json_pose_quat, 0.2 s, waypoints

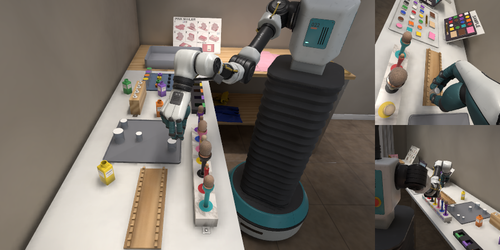R 674 -285 186, -6 2 -100, 99 12 -6, 7, tips 15 35 124, 24 56 126, 7 58 125, -10 43 56, -22 42 51. Base. Camera 1169 5 620, -72 -39 -57, -49 87 3
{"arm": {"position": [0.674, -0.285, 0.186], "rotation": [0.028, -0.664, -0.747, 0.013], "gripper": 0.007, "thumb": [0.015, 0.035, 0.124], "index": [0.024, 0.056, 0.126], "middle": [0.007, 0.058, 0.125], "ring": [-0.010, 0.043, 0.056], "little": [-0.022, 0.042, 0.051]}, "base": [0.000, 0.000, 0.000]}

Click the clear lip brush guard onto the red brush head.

{"arm": {"position": [0.692, -0.234, 0.203], "rotation": [0.019, -0.680, -0.733, 0.006], "gripper": 0.000, "thumb": [0.016, 0.045, 0.121], "index": [0.023, 0.050, 0.123], "middle": [0.006, 0.053, 0.123], "ring": [-0.010, 0.043, 0.055], "little": [-0.021, 0.041, 0.051]}}
